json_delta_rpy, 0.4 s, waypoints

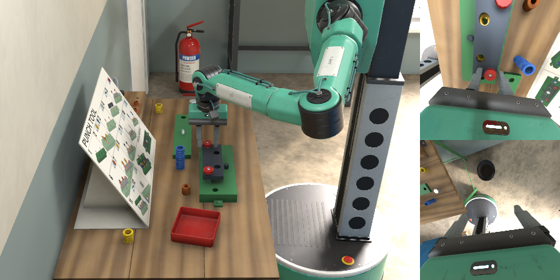R 477 -241 336, 0 0 -100, 0 -100 0, 110. L 447 403 75, -1 0 -100, 100 7 -1, 37. Base. Camera 346 1793 962, 6 -84 -53, -100 -8 2

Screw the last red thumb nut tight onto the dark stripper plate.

{"right": {"position": {"x": 0.0, "y": 0.1, "z": -0.1}}, "left": {"position": {"x": 0.0, "y": 0.1, "z": -0.5}, "rotation": {"roll": 0.1, "pitch": 0.0, "yaw": -6.3}, "grip": 0.00}}
